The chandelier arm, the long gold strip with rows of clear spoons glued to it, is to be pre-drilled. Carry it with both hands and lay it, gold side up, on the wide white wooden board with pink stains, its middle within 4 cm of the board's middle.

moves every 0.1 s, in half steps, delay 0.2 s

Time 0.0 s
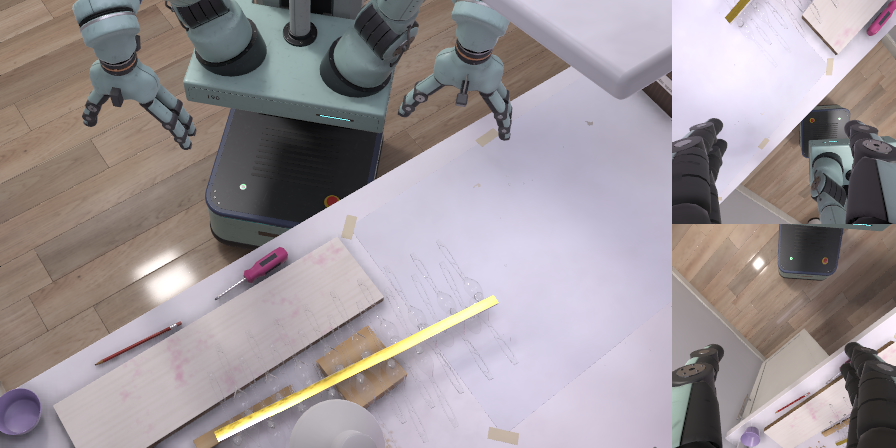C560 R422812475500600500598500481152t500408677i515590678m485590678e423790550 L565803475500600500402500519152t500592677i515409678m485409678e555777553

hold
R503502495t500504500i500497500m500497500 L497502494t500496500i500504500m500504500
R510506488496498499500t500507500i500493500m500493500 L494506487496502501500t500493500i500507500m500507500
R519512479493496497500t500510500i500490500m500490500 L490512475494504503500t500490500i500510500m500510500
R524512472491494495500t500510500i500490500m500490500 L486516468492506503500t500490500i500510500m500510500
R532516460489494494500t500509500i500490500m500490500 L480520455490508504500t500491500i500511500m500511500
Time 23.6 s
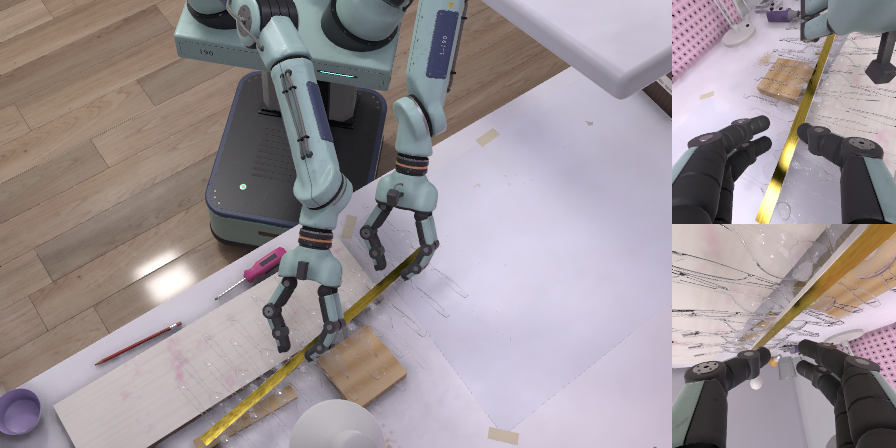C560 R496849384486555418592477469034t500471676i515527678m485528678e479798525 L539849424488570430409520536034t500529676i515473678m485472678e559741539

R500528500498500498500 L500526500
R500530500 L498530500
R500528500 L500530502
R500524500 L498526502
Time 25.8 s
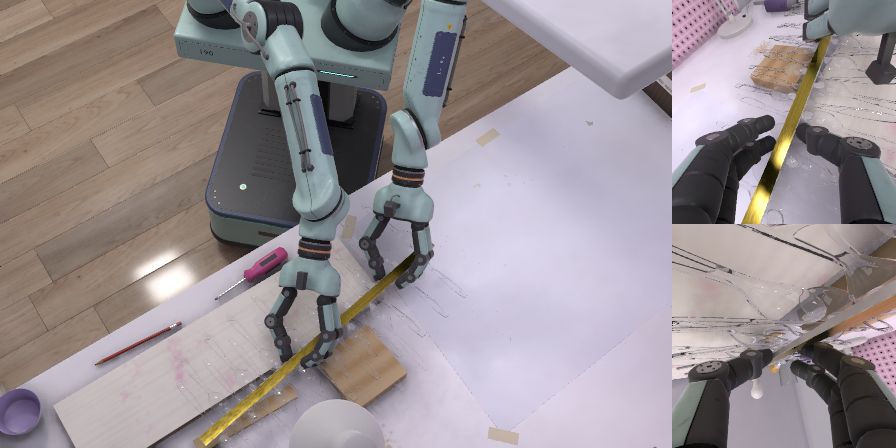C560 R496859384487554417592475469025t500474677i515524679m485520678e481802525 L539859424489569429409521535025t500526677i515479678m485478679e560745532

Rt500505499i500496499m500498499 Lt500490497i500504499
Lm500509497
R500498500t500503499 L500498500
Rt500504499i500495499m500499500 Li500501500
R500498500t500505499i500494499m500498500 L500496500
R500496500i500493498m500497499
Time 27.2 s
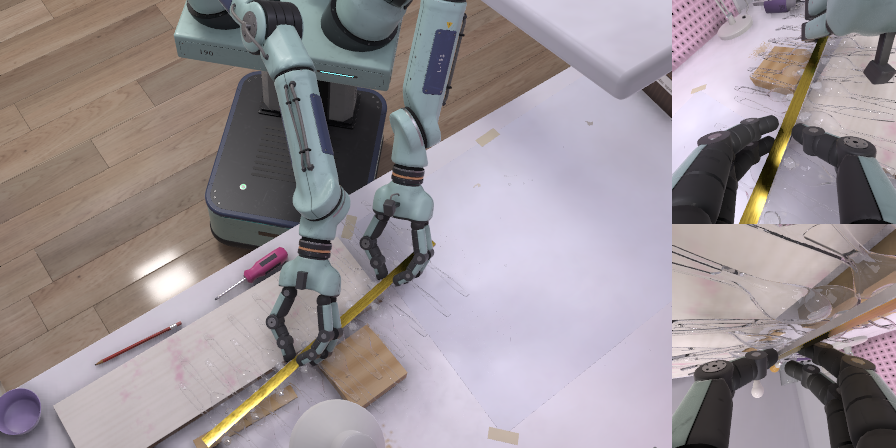C560 R496858384487554417592475469014t500481676i515524678m485512676e481802525 L539858424489569429409521535018t500521676i515484676m485478678e560745533

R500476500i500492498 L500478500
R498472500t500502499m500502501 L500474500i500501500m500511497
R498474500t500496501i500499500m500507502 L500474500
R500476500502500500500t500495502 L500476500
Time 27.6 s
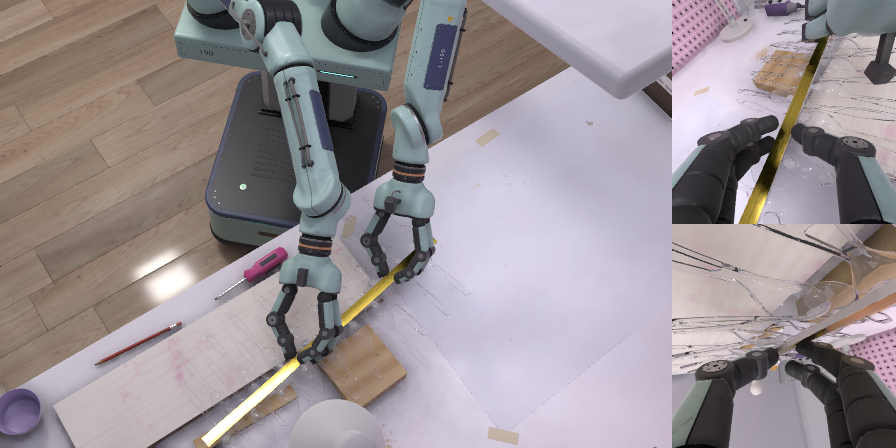C560 R496855384487554417592476469011t500483675i515520678m485513676e480800525 L539855424489569429409521535017t500521676i515484676m485478678e560744535

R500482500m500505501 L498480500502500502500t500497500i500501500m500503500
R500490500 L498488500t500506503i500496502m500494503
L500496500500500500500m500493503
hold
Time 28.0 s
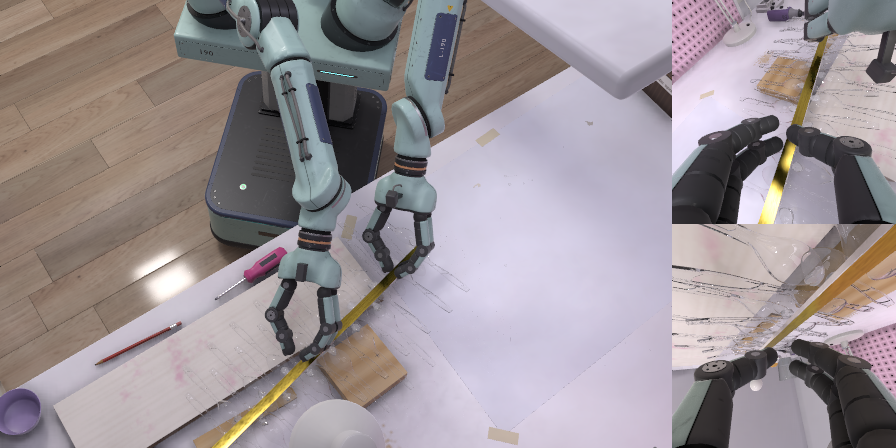C560 R496850384487555418592476469016t500480676i515519678m485519678e479798525 L539850424488570429409521535005t500514674i515485676m485488675e559742538

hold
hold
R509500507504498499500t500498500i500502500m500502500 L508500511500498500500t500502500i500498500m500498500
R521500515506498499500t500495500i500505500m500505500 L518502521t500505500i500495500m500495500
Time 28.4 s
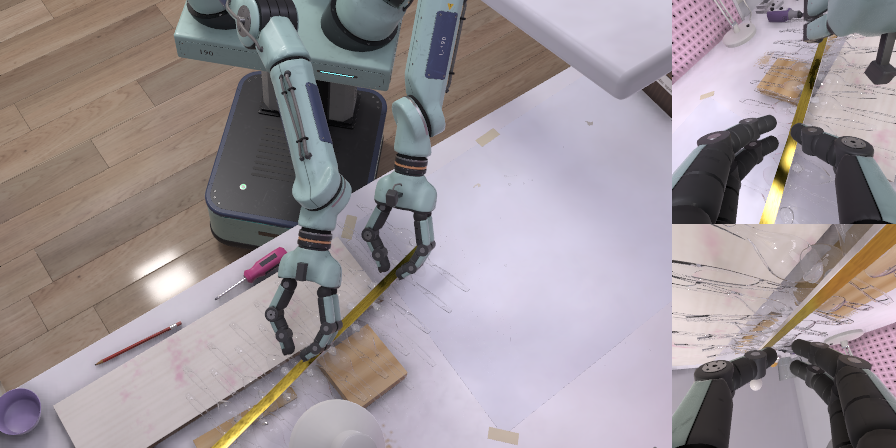C560 R496850384487555418592476469017t500479677i515519678m485519678e479798525 L539849424488570429409521535017t500520677i515481678m485482678e559741538

R534498523510496498500t500492500i500508500m500508500 L528504534500496500500t500508500i500492500m500491500
R544500529514494498500 L538506542500494500500t500507500i500493500
R539500528514494498500 L535504541500494500500m500495500
R535500524512494498500 L530504533500494500500
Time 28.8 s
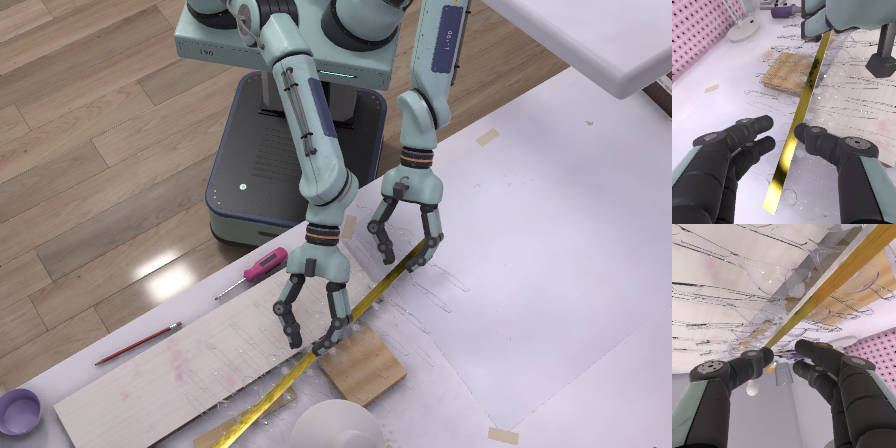C560 R501850388489560421593477470028t500474677i515524678m485524678e479797526 L544850429490570429408521533028t500526677i515476678m485476678e561740541

R527502518508496499500 L522504525500496500500
R518502511504498499500 L515502518
R509500507 L508502511
R503498504502500500500
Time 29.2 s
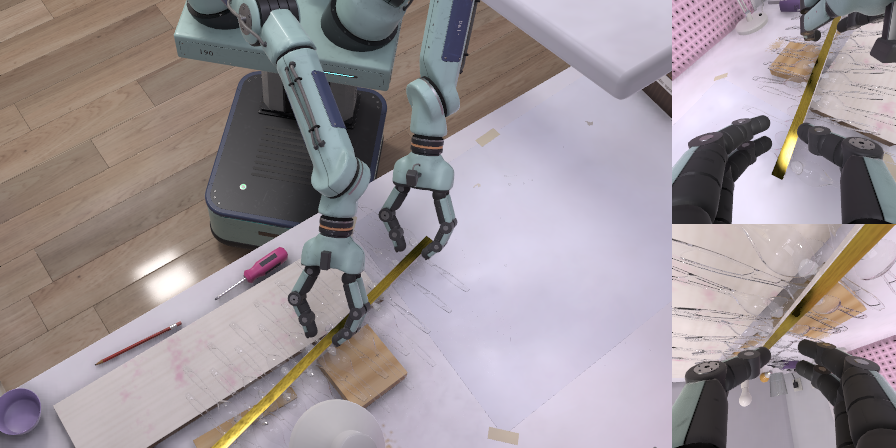C560 R508851392492565425593478471033t500471677i515527678m485527678e480796526 L550851436492569428407521530034t500529677i515473678m485472678e565738546

hold
hold
R500508498 L500506500
R500516498 L500514498
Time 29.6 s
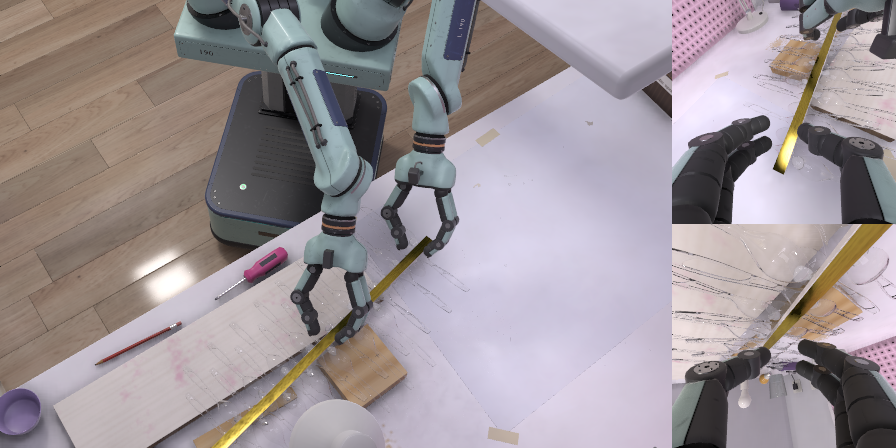C560 R509850393493566425593478471033t500471677i515527678m485527678e480796526 L551851437492570428407521530034t500529677i515473678m485472678e566738547

R500524498 L500522498
R500526500 L500524500
R498524502 L498524500
R498522500 L498520500
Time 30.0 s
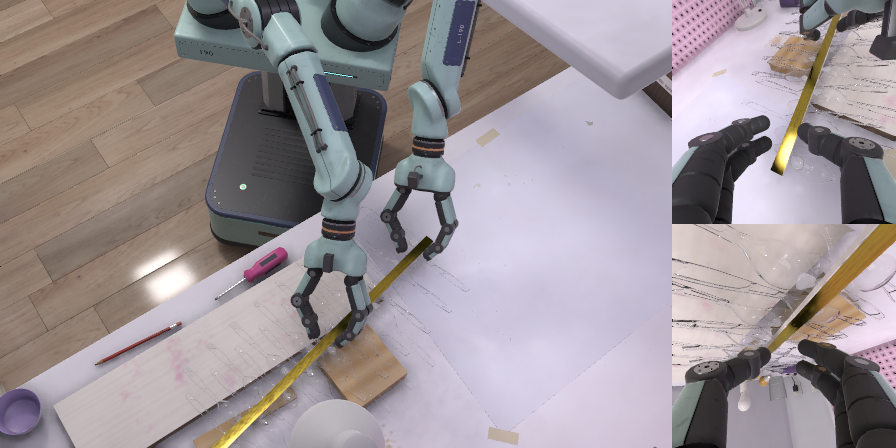C560 R509854392493566425593478471033t500471677i515527678m485527678e480798526 L551854436492570429407521530034t500529677i515473678m485472678e566739545

R500516500 L500516500
R500514500 L500512500
R500508500 L500508500
R500506500 L500506500
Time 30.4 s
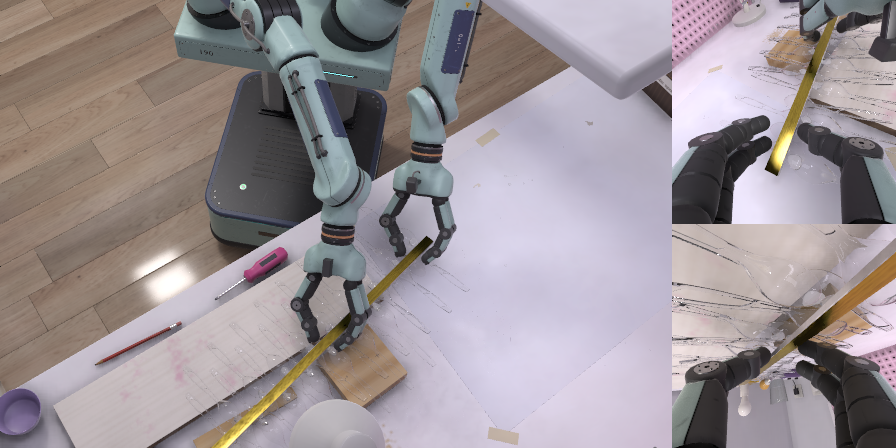C560 R509859393493566425593478471033t500471677i515527678m485527678e481799526 L550858436493570429407521530034t500529677i515473678m485472678e567741542

hold
Rt500499500
hold
Ri500501501 L500500500
Rt500501500i500499500m500499500 Lt500498500i500501500m500502500
Rt500505500i500496500m500495500 Lt500495500i500505500m500506500
Rt500508500i500492500m500492500 Lt500492500i500508500m500509500
Rt500505500i500490500m500495500 Lt500495500i500505500m500506500
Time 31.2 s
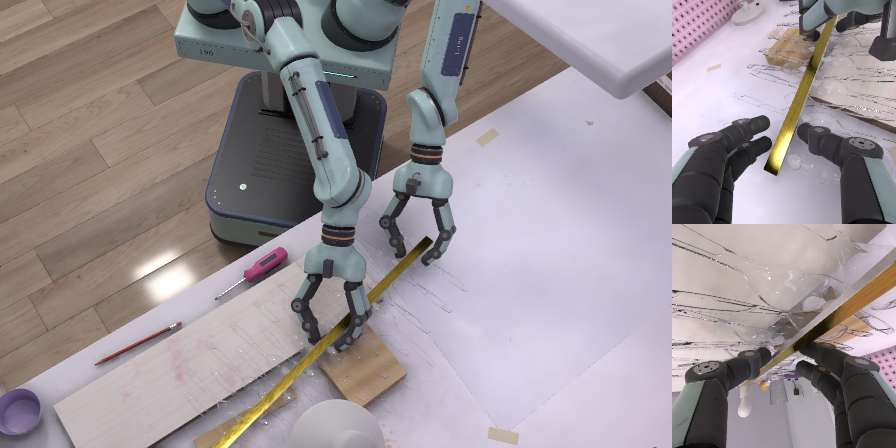C560 R509859393493566425593478471033t500472676i515527678m485527678e481800526 L551860436492570429407521530034t500529677i515473678m485472678e567742541

Rt500499500i500494500m500495500 L500500500500498500500t500501500i500505500m500506499
Ri500493499m500496500 L500500500t500498499i500501500m500503499
Rt500504499i500496499m500499500 Lt500493498i500503499m500505498
R498504500t500510497i500493497m500497498 L500502500500500500500t500488496i500505498m500508497
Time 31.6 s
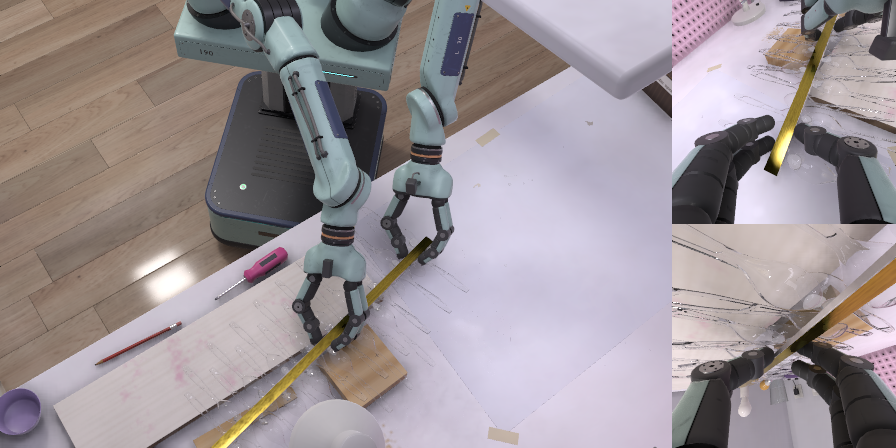C560 R509859393493566425593478471024t500476677i515523679m485521678e481799526 L551859437493569428407521530024t500525677i515479678m485477679e567742541

Rt500514495i500490496m500494497 Lt500486495i500507497m500511496
Lt500488496
Ri500489497 Lm500512496
Rt500509497 L502498500i500502500
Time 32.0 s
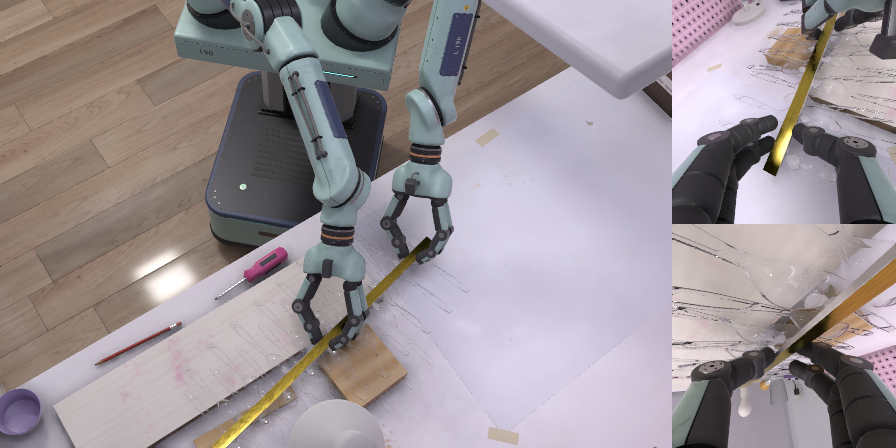C560 R509859393493566425593478471019t500478676i515523678m485516676e481799526 L550860437493569428407521530018t500521676i515484676m485478678e567742541

R502500500i500488496 Lm500513496
L500496500
R500498500
L500496500
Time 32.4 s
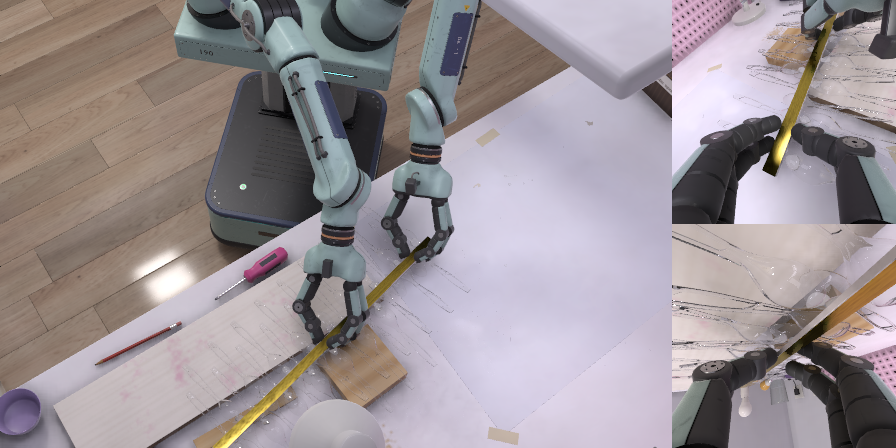C560 R509859393493566425593478471015t500480675i515523679m485513675e481800526 L551860437493569428407521530016t500521676i515488675m485478678e567742541

R500496500
L500496498
R500496502
R500496502 L500496500
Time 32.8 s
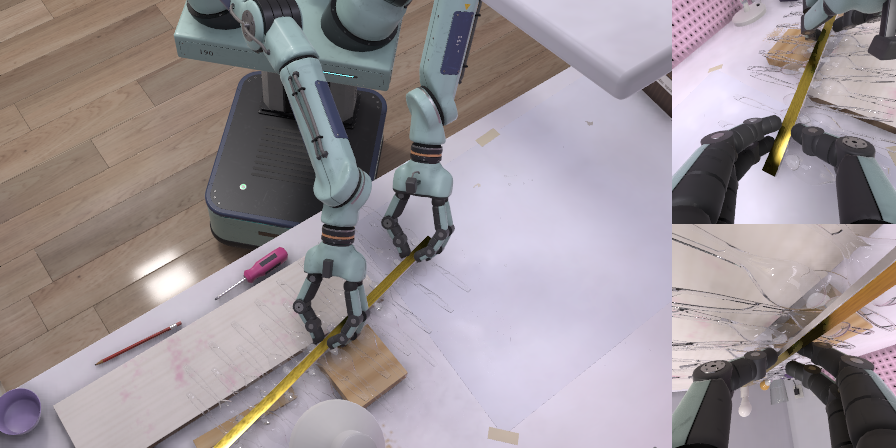C560 R509859392493566425593478471015t500480675i515523678m485513675e481800526 L551859437493569428407521530015t500520676i515488675m485478678e567741541

R500494500 L500494500
R500492500 L500492500
R498490500 L500492500
R500488502 L500490500
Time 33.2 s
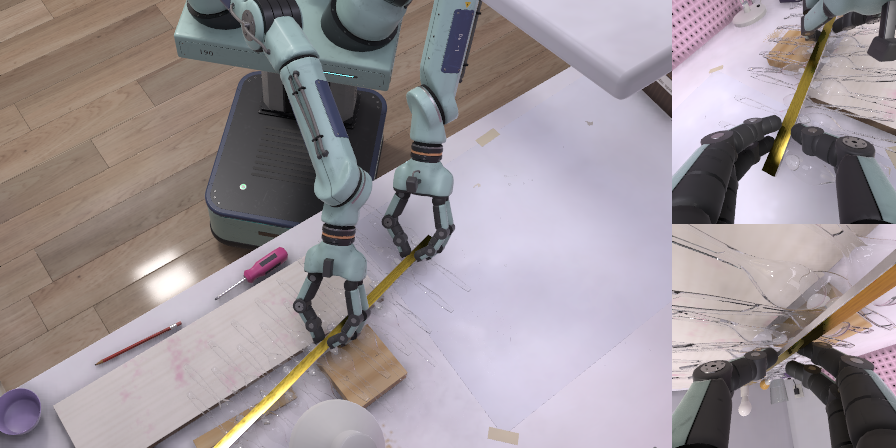C560 R509858392492566425593478471015t500481675i515523679m485513675e481800526 L551858437493569428407521530015t500520676i515488675m485478678e567741542

R500488502t500507498i500487496m500499500 L500490500
hold
R500496500
Rt500508498i500486495m500499500
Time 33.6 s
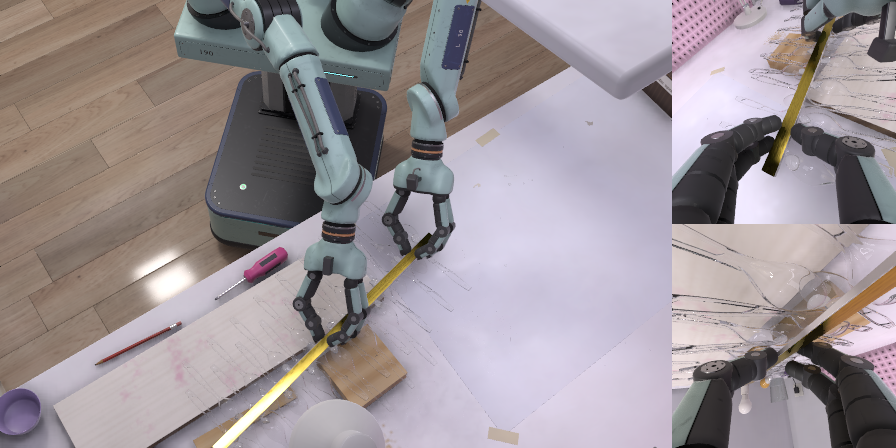C560 R509856393492566425593478471014t500481675i515523679m485512675e481799526 L551856437493569428407521530015t500520676i515488675m485478678e567740543

hold
L500498500
R498492500 L498494500
R496486501 L496488499
R490482500 L492484499
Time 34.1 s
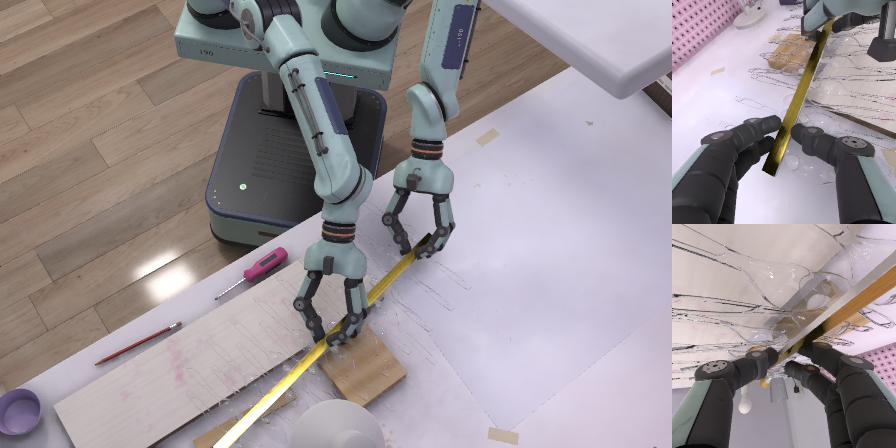C560 R509856393492566426593478471014t500481676i515523679m485511675e481799526 L551856437493570428407521530015t500520676i515488675m485478678e566740544

R484480501 L486482498500500500500
R474478500500500500500 L477480496
R464478500500502500500 L468480493500502500500
R453482500500502500500 L460482493500504500500t500491497i500501500m500514495
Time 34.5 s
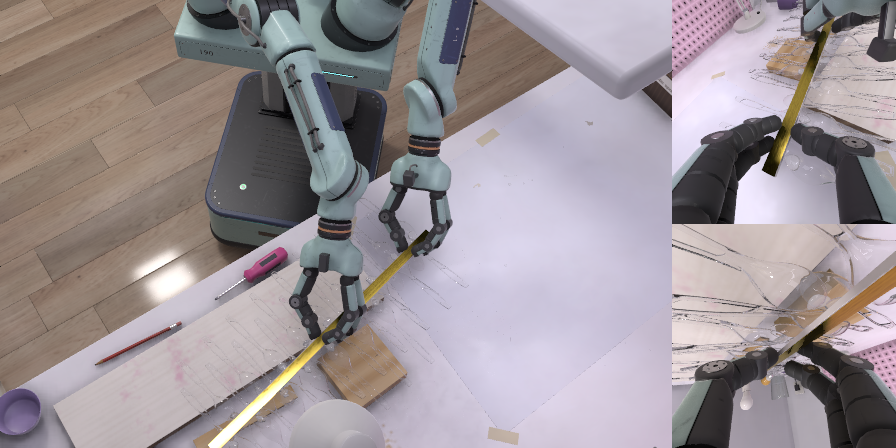C560 R506852392492566425593478471014t500481676i515523679m485511675e480796526 L548852436492570429407521530015t500520676i515488675m485478678e565739545

R447484499500504500500 L456486491500504502500
R441486500502506500500 L451488488500504502500
R437488499502506500500i500485495 L447490487500506500500
R435490499502506500500 L445492485500506500500
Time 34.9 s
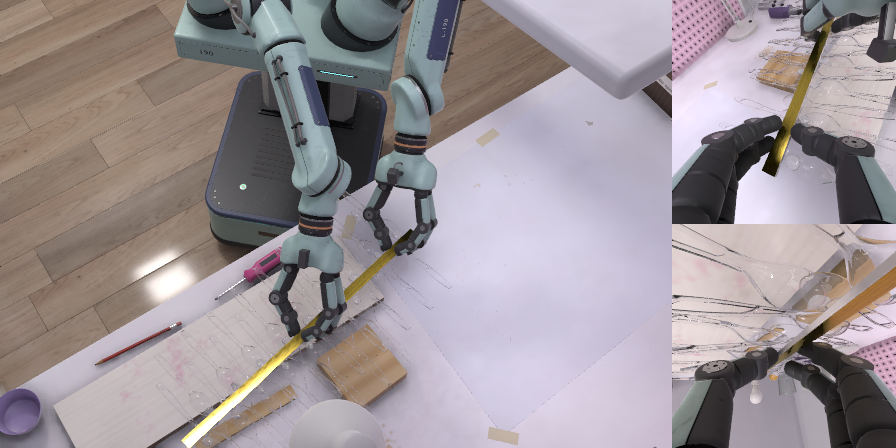C560 R496849392489566426592478468014t500481676i515523679m485511675e476790527 L539848435490570429408520533015t500520676i515489675m485478678e560738546

R435494499500506502500 L445494485500506500500
R435496499500508502500 L447498485500508502500
R435500499502508500500 L448502482500508502500
R435504499502508500500 L448504482500508502500
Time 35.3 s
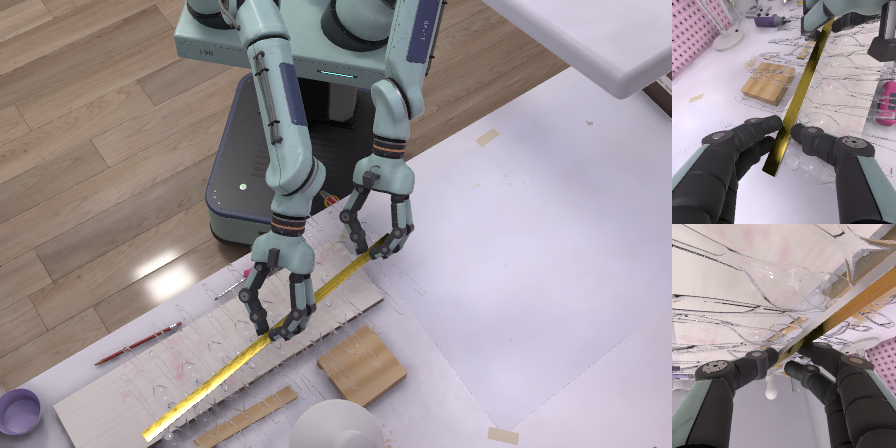C560 R482847392485566427590479463014t500481676i515523679m485511675e472785527 L527847432486570430410520539014t500520676i515489675m485478678e553738544

R435506499500508500500 L446508483500508500500
R441510500500508500500 L453512484500508500500
R447514501502508500500 L457514485500508502500
R455518500502506502500 L463518486500506502500
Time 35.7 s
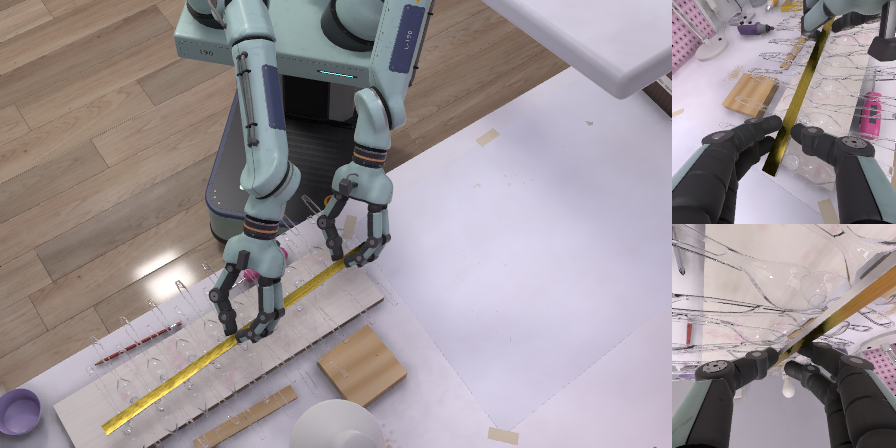C560 R468848391480567428588479457014t500481676i515523679m485511675e467782527 L516848428481570431413520545014t500520676i515489675m485478678e549740540

R464518500500504502500 L472520489500504500500
R474522500500504500500 L478522492500504500500
R484522501 L487524494
R494522501 L495522497
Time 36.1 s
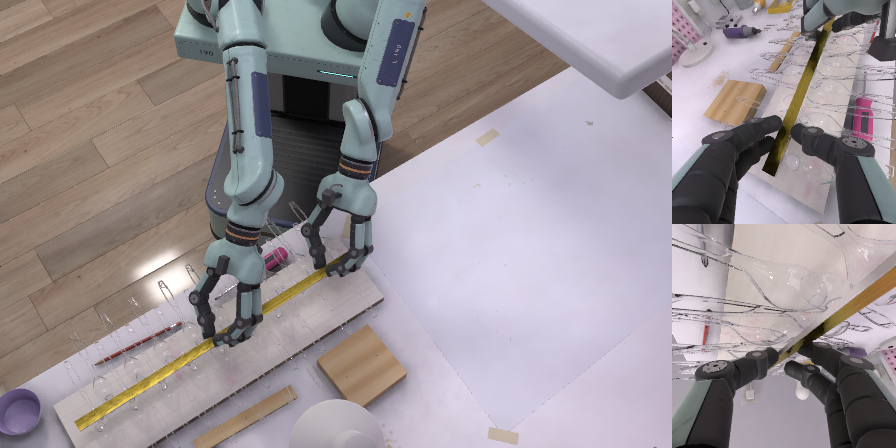C560 R459853391476567430586480452014t500481676i515523679m485511675e465783525 L508852425477570433415519549014t500520676i515489675m485478678e547743534

R498518502 L498518500
R500514502 L500516500
R500512502 L500516500
R500512500 L500514500
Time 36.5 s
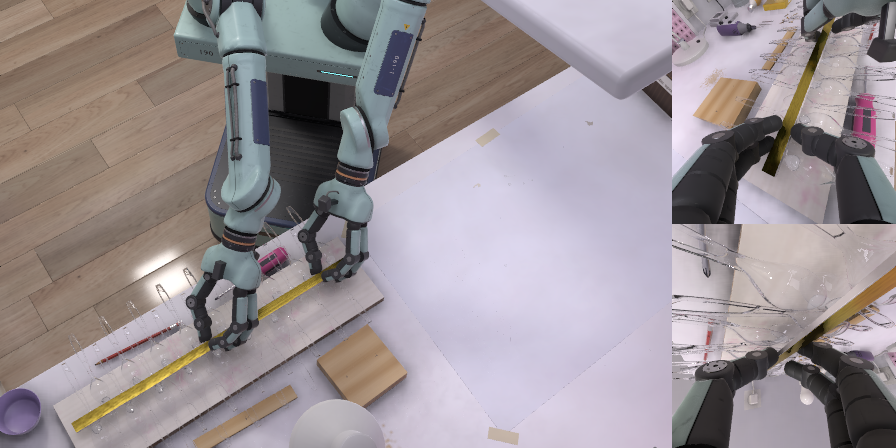C560 R457857391475567430585480451014t500481676i515523679m485511675e465785524 L507857425476570433415519550014t500520676i515489675m485478678e548745530

R500510502 L500510500
R500506502 L500506500
R500504502t500507498i500484494 L500506500
hold
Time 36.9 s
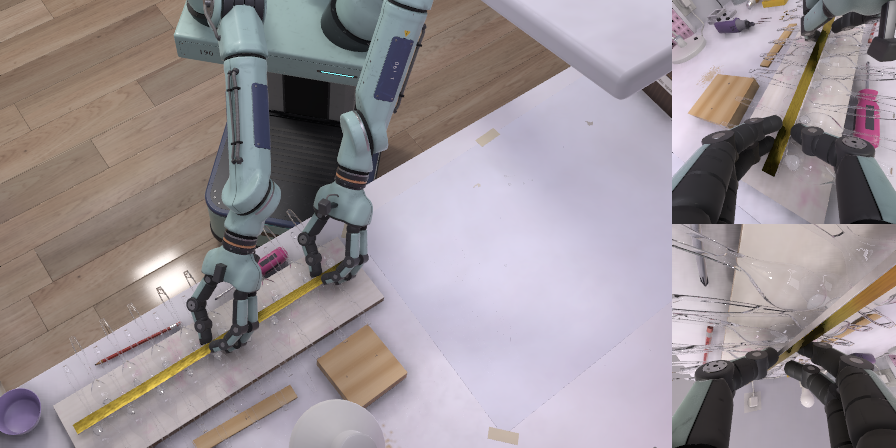C560 R457860391475567430585480451014t500481676i515523679m485511675e465786524 L507860425476570433415519550014t500520676i515489675m485478678e548747529

hold
hold
Rt500503499i500492497 Lt500496499m500507498
R500498500t500500499i500499500 L502498498t500499500m500501500
R500496500t500499500i500501500m500501500 Lt500501500i500499500m500499500
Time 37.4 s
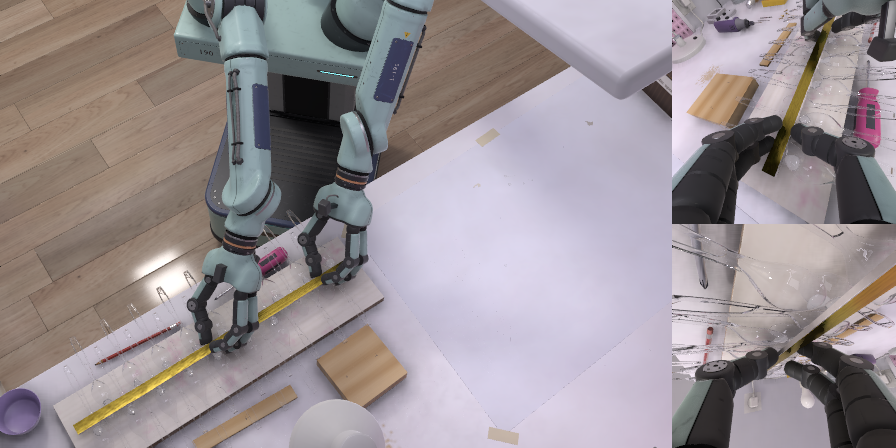C560 R457860391475567430585480451014t500481676i515523679m485511675e466786524 L507860425476570433415519550014t500520676i515489675m485478678e548747528

L500496500
R498494502t500499500i500501499m500502500 Lt500501499i500498500m500500499
Rt500499500m500502500 L498496500t500501499i500498500m500500499
R500494500t500494500i500504499m500506500 L500494500t500505500i500494501m500496500
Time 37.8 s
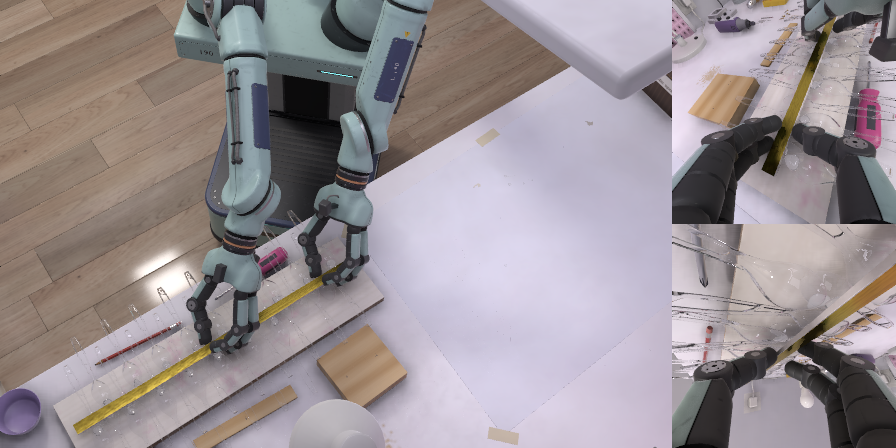C560 R457860391476567430585480451017t500480676i515526679m485512675e465786524 L507860425477570433415519550017t500522676i515488675m485476679e548747528

R500492500t500491500i500507499m500512502 L500492500t500510501i500486502m500491500
R500482500t500491500m500514502 L500482502i500486502m500493500
R500472502i500503499m500511502 L498472502t500505501i500489502m500497500
R499456504i500499500 L501458504i500494501m500501500
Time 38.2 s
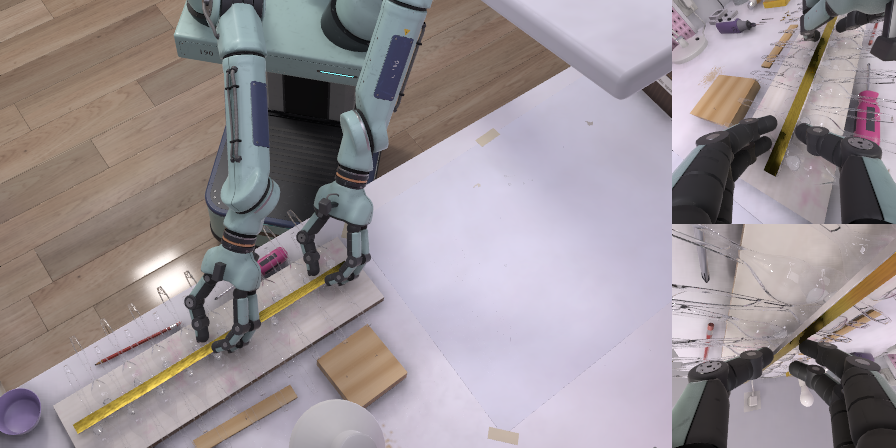C560 R457858391476567430585480451030t500473676i515530678m485520676e465785524 L507858425477570433415519549031t500528676i515479677m485470678e548746529

R499444508i500497500m500503501 L501446508
R499434516m500502501 L503432516
R499428529 L504426526
R497430539 L508430537
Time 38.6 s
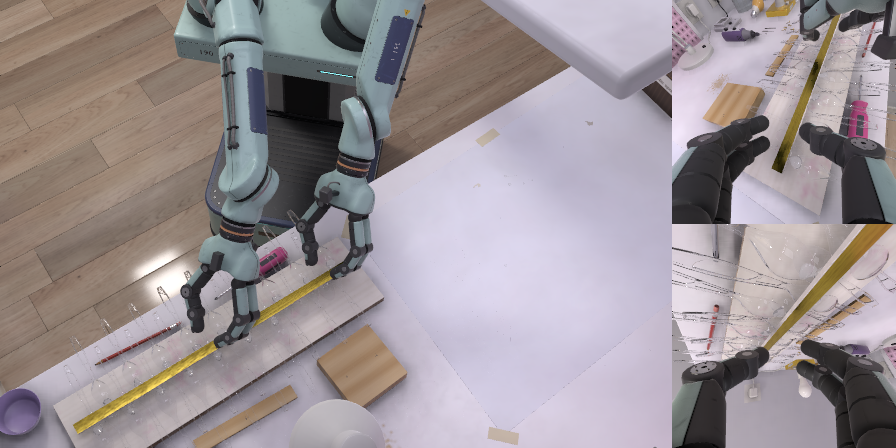C560 R457848392476567430585480452038t500469676i515530678m485528678e463781526 L508848426477570433415519549038t500531677i515471678m485470678e547742535

R494438546 L510438547
R495446543 L510448545
R496452537 L508456537
R497464527 L506466523e505486540
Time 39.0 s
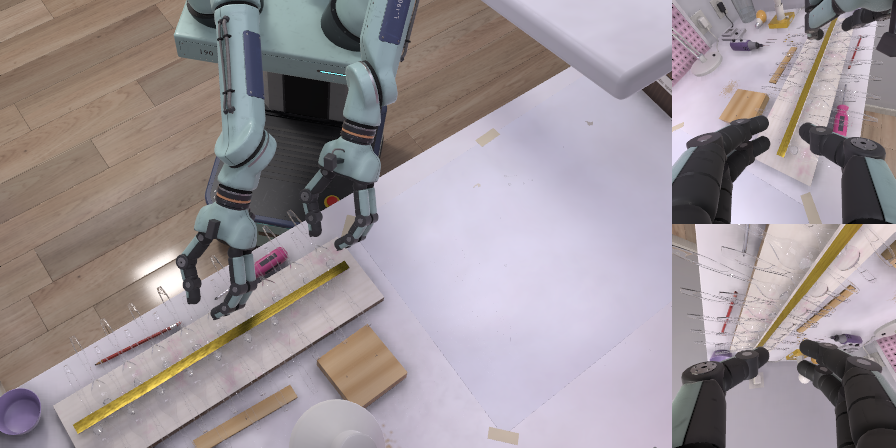C560 R456834401476567430585480452038t500469676i515529678m485529678e463768534 L509834435476570433415519549038t500531677i515471678m485470678e546735549

R497476517 L502474514
R499488506 L503488506
R500496502 L500496502
L500500500
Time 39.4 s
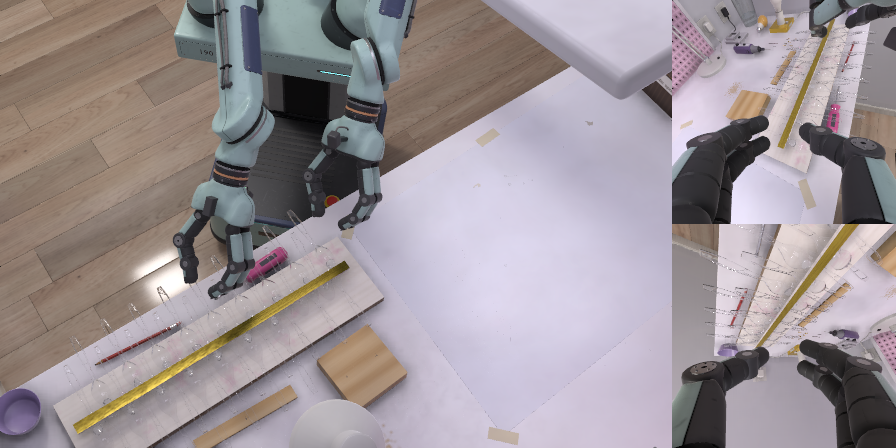C560 R455827406476567430585480452038t500469676i515529678m485529678e462760540 L511827439476570433415519549038t500531677i515471678m485470678e547731559

hold
hold
hold
hold
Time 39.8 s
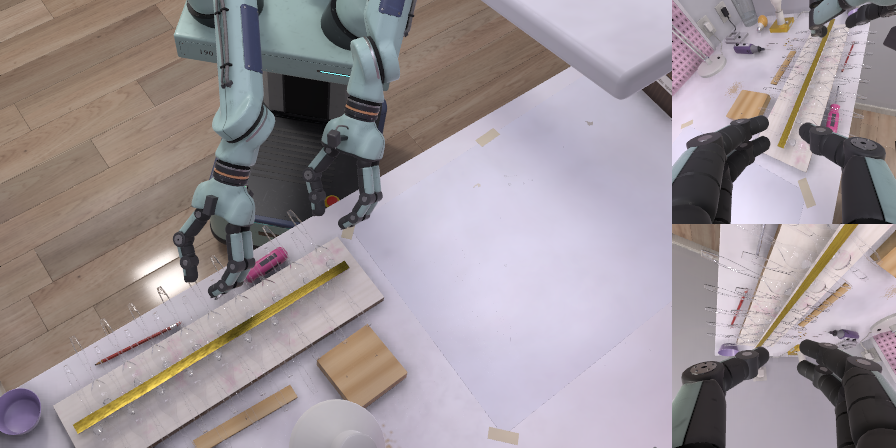C560 R456827406476567430585480452038t500469676i515529678m485529678e462760541 L511827440477570433415519549038t500531677i515471678m485470678e547731559

hold
hold
hold
hold
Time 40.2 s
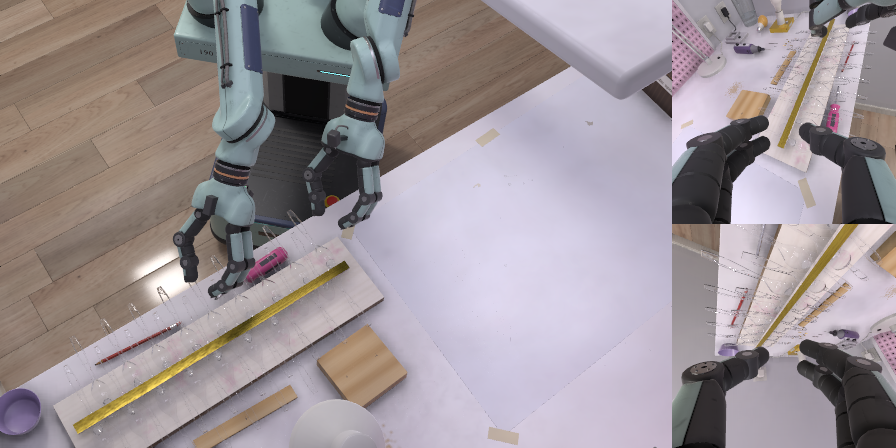C560 R456827406476567430585480452038t500469676i515529678m485529678e462760541 L511827440477570433415519549038t500531677i515471678m485470678e547731559

done
